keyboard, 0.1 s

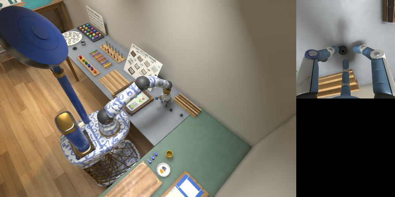R 154 1325 917, -1 100 0, 15 0 99, 39, tips 0 -27 146, 24 14 146, -24 14 147. Base. Camera 2186, 0 81 59, 100 0 0

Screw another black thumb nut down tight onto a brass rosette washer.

> d2 f6 s1
